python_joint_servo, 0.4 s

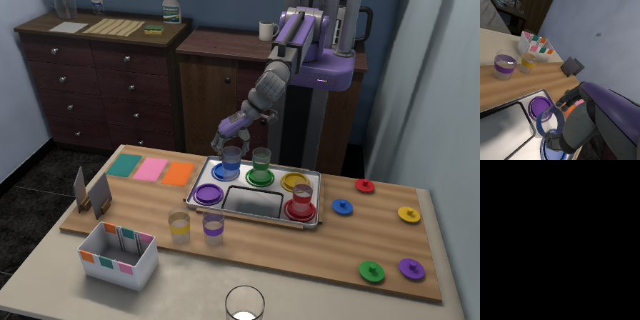R joints 0 89 88 -33 -72 66, 688 -91 998, 0 0 -100, 50 -87 0, 52, tips 16 13 122, 24 80 123, 6 79 123, -8 28 65, -17 31 57. Torso joints 704. Base. Camera 1564 181 1662, -77 -22 -60, -29 96 2
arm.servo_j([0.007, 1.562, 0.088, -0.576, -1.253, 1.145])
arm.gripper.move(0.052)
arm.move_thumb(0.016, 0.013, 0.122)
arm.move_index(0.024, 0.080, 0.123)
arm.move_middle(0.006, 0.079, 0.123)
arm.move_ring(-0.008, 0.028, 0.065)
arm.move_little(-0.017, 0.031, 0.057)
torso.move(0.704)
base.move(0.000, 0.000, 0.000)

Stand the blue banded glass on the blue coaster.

arm.servo_j([0.082, 1.529, 0.025, -0.569, -1.198, 1.107])
arm.gripper.move(0.037)
arm.move_thumb(0.015, 0.027, 0.120)
arm.move_index(0.024, 0.074, 0.122)
arm.move_middle(0.006, 0.069, 0.121)
arm.move_ring(-0.008, 0.028, 0.063)
arm.move_little(-0.016, 0.031, 0.058)
